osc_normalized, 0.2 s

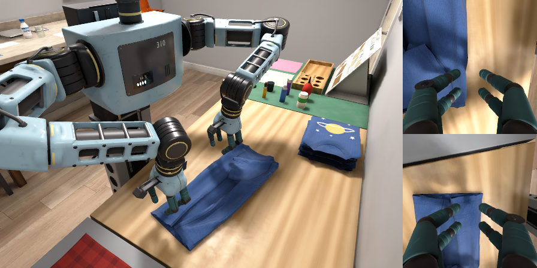R 347 -183 70, -17 1 -98, -98 3 17, 30, tips 18 -23 131, 19 23 131, -19 24 131, -19 -23 131. L 318 97 71, -18 1 -98, -98 4 18, 30, tips 19 23 131, 19 -23 131, -19 -23 131, -19 23 131. Base. Camera 687 -446 584, -52 62 -58, 76 65 0

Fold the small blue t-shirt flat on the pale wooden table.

[0.000, 0.000, 0.000, 0.000, 0.000, 0.000, 0.47, 0.000, 0.000, 0.000, 0.000, 0.000, 0.000, 0.000, 0.000, 0.000, 0.000, 0.000, 0.000, 0.000, 0.000, 0.000, 0.000, 0.000, 0.000, 0.46, 0.000, 0.000, 0.000, 0.000, 0.000, 0.000, 0.000, 0.000, 0.000, 0.000, 0.000, 0.000, 0.012, 0.019, -0.054]
